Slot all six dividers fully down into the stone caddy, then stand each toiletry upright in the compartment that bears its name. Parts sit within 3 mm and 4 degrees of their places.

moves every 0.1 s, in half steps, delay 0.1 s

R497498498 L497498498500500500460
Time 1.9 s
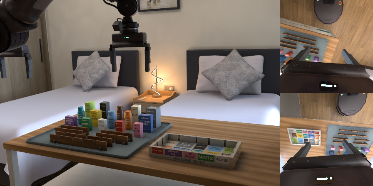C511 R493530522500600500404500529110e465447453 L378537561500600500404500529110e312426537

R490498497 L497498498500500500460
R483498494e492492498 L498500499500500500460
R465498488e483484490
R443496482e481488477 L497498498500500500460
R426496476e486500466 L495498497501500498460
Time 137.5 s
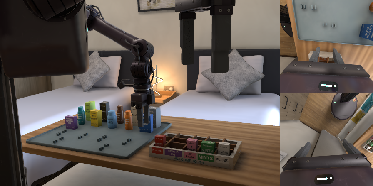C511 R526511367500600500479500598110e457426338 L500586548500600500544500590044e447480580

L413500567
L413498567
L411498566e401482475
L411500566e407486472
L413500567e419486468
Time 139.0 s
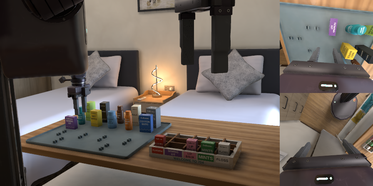C511 R526511368500600500479500598110e458426338 L428586605500600500545500590044e393467562

L439502547
L455508531
L471510520
L486506508
hold
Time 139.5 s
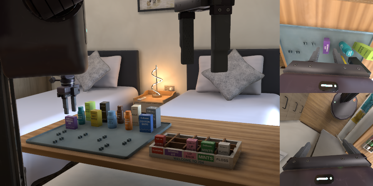C511 R526511368500600500479500598110e458426338 L415588615500600500545500589044e394467564

hold
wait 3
L500498496
hold
L500498496
hold
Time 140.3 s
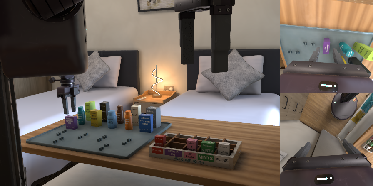C511 R526511368500600500479500598110e458426338 L415588615500600500544500590044e394467564

hold
hold
L499508497
L499518497
L501526498
L500532500
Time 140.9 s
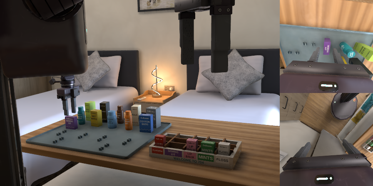C511 R526511368500600500479500598110e458426338 L415591614500600500544500590044e395469565

L500528500
L498520499500500500477
L499512497
L498506496
hold
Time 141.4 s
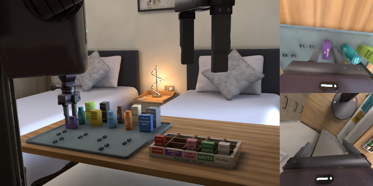C511 R526511368500600500479500598110e458426338 L416597615500600500544500590042e398471567

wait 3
L499498497500500500497
hold
hold
L499484497
L501468498
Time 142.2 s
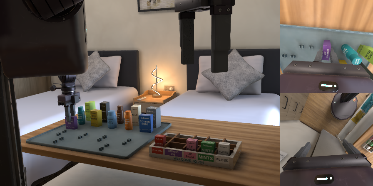C511 R526511368500600500479500598110e458426338 L416597614500600499544500590023e398471567

L508456491
L520450479
L544458459e472484476
L565474443
L577484434
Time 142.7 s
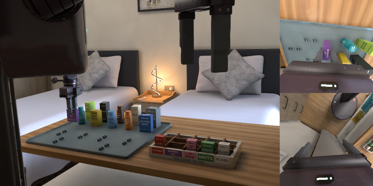C511 R526511368500600500479500598110e458426338 L423586608500600500544500590023e392466562

L579488431
L579488431
L579488431e508512507
L579488431
L579488431
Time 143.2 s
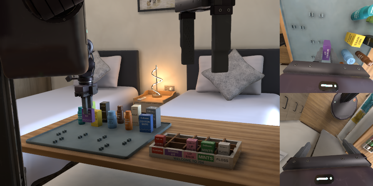C511 R526511368500600500479500598110e458427338 L445583590500600500544500590023e394468563

L577488430
L579488431
L579488431
L578488433
L578488433
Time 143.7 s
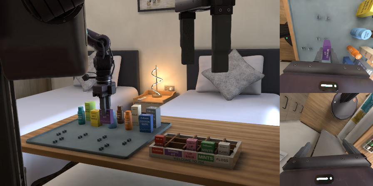C511 R526511368500600500479500598110e458426338 L467580571500600500544500590023e407472572

L579488431
L577488430
L578488433
L578488433e604514521
L578486433e612508512
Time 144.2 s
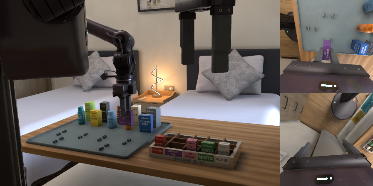C511 R526511368500600500479500598110e458426338 L490577552500600500544500590023e432477580

L579488431e612508504
L576488432e614504494
L576486432e610506484
L578486433e605508477
L575490433e604504467
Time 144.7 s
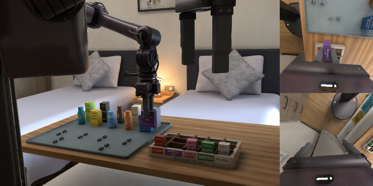C511 R526511367500600500479500598110e457426338 L512574533500600500544500590023e462479577

L573492437
L564502445
L550512456
L528520473499500497500
L512524488
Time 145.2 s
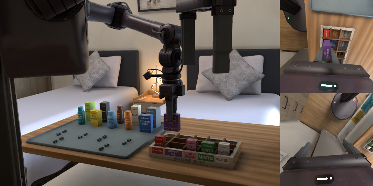C511 R526511367500600500479500598110e457426338 L529574519500600500544500590023e480480568

L501516498
hold
hold
hold
hold
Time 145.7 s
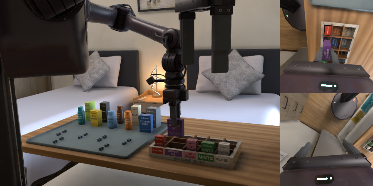C511 R526511367500600500479500598110e457426338 L531578517501600500544500590023e482482567

hold
hold
L498498503
hold
hold
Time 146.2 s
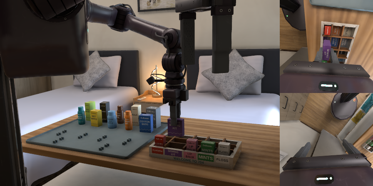C511 R526511367500600500479500598110e457426338 L531578518501600500544500590023e482482567

hold
L497510501
L498524499
L497546498
L496560500
L497558501
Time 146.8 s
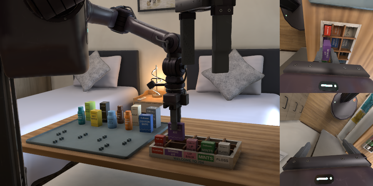C511 R526511367500600500479500598110e457426338 L531585517501600500544500590023e483487565

L497544501500500500500e513516487
L498530499
L497518501500500500507
L497510501
L497504501
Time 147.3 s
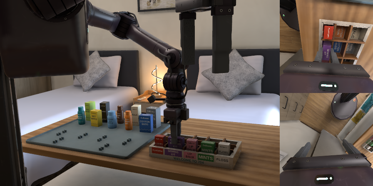C511 R526511367500600500479500598110e457426338 L531595517500600500544500590023e485490564

hold
hold
L499500502
hold
hold
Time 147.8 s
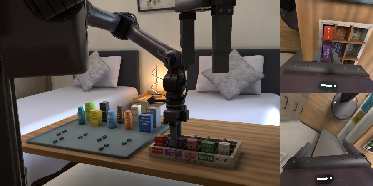C511 R526511367500600500479500598110e457426338 L531596518500600500544500590030e485490564

hold
L498484499
L497468501
L496460502
L496462507500500500524
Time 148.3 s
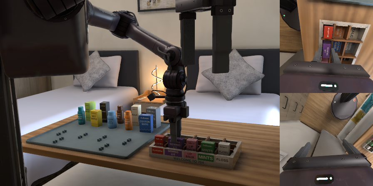C511 R526511367500600500479500598110e457426338 L531590517500600500545500590030e484488565

L489470530
L478480557500498500500
L469488582500496500500
L464492598500494500500e432476539
L460492605
